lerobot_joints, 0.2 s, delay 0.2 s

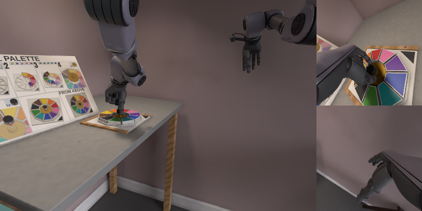R joints 4 -2 105 162 72 -171, 505 -191 241, 0 -17 -99, 98 -22 4, 96, tips 15 -12 123, 26 105 124, 5 106 125, -16 106 122, -40 102 103. L joints -22 9 82 -25 -33 57, 303 380 48, -1 -1 -100, -84 -55 1, 20, tips 15 -22 125, 23 -71 125, 5 -43 74, -11 -40 66, -27 -38 59. Torso joints 717. Base. Camera -475 128 286, 96 10 -25, 12 -99 5
{"right_j1.pos": 3.5, "right_j2.pos": -2.5, "right_j3.pos": 105.2, "right_j4.pos": 161.6, "right_j5.pos": 71.7, "right_j6.pos": -171.1, "right_grip.pos": 100, "right_thumb_x.pos": 15.0, "right_thumb_y.pos": -12.1, "right_thumb_z.pos": 123.1, "right_index_x.pos": 25.9, "right_index_y.pos": 105.4, "right_index_z.pos": 124.4, "right_middle_x.pos": 5.0, "right_middle_y.pos": 106.3, "right_middle_z.pos": 125.3, "right_ring_x.pos": -16.1, "right_ring_y.pos": 106.2, "right_ring_z.pos": 121.7, "right_little_x.pos": -39.7, "right_little_y.pos": 102.0, "right_little_z.pos": 103.2, "left_j1.pos": -22.3, "left_j2.pos": 8.8, "left_j3.pos": 82.5, "left_j4.pos": -25.2, "left_j5.pos": -32.9, "left_j6.pos": 56.7, "left_grip.pos": 20, "left_thumb_x.pos": 14.8, "left_thumb_y.pos": -22.5, "left_thumb_z.pos": 124.7, "left_index_x.pos": 22.6, "left_index_y.pos": -70.6, "left_index_z.pos": 125.4, "left_middle_x.pos": 5.0, "left_middle_y.pos": -43.4, "left_middle_z.pos": 74.2, "left_ring_x.pos": -11.3, "left_ring_y.pos": -39.9, "left_ring_z.pos": 66.1, "left_little_x.pos": -27.1, "left_little_y.pos": -37.8, "left_little_z.pos": 59.4, "t1.pos": 716.5, "forward.pos": 0.0, "left.pos": 0.0, "turn_left.pos": 0.0}

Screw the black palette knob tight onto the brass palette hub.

{"right_j1.pos": 3.5, "right_j2.pos": -2.5, "right_j3.pos": 105.2, "right_j4.pos": 161.7, "right_j5.pos": 71.7, "right_j6.pos": -171.1, "right_grip.pos": 100, "right_thumb_x.pos": 15.0, "right_thumb_y.pos": -12.0, "right_thumb_z.pos": 123.1, "right_index_x.pos": 25.9, "right_index_y.pos": 105.4, "right_index_z.pos": 124.4, "right_middle_x.pos": 5.0, "right_middle_y.pos": 106.3, "right_middle_z.pos": 125.3, "right_ring_x.pos": -16.1, "right_ring_y.pos": 106.2, "right_ring_z.pos": 121.8, "right_little_x.pos": -39.7, "right_little_y.pos": 102.0, "right_little_z.pos": 103.2, "left_j1.pos": -12.6, "left_j2.pos": 1.1, "left_j3.pos": 75.1, "left_j4.pos": -40.2, "left_j5.pos": -63.5, "left_j6.pos": 101.4, "left_grip.pos": 20, "left_thumb_x.pos": 14.9, "left_thumb_y.pos": -22.5, "left_thumb_z.pos": 124.7, "left_index_x.pos": 22.5, "left_index_y.pos": -70.0, "left_index_z.pos": 126.0, "left_middle_x.pos": 5.0, "left_middle_y.pos": -43.4, "left_middle_z.pos": 74.3, "left_ring_x.pos": -11.4, "left_ring_y.pos": -39.7, "left_ring_z.pos": 66.2, "left_little_x.pos": -27.1, "left_little_y.pos": -37.8, "left_little_z.pos": 59.5, "t1.pos": 716.5, "forward.pos": 0.0, "left.pos": 0.0, "turn_left.pos": 0.0}
